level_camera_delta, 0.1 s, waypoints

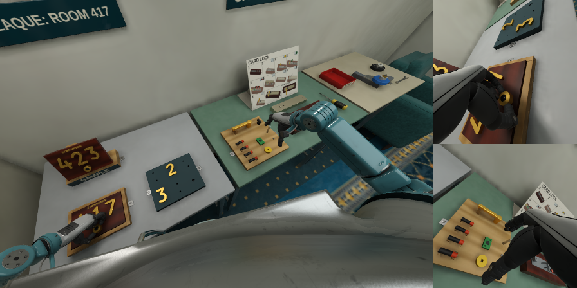R 247 487 393, 0 100 0, -25 0 97, 96, tips 15 -12 123, 21 106 124, 4 106 125. L -462 655 48, 0 100 -1, -30 0 -95, 14, tips 17 -25 106, 17 -66 108, 6 -43 74. Base. Camera 676, 0 82 57, 100 0 0

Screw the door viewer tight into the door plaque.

R500500500 L503499500500491499486t501496498i501505497m500500497 B500500500
